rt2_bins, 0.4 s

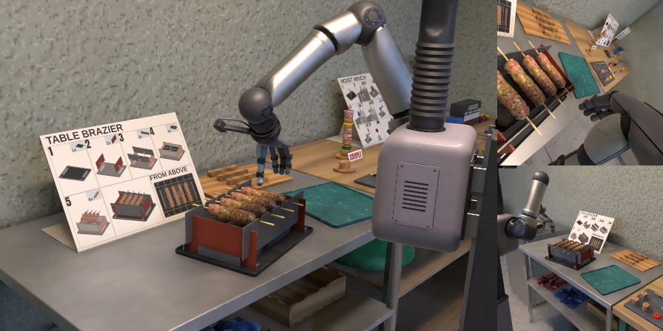R 379 -68 230, 0 -1 -100, -6 -100 1, 79, tips 12 -7 104, 17 85 105, 4 85 105, -11 85 102. Base. Camera -79 1080 641, 39 -87 -30, -91 -41 2

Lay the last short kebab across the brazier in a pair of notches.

1 128 128 128 128 128 128 4 128 128 128 128 128 128 128 128 128 128 128 128 128 128 128
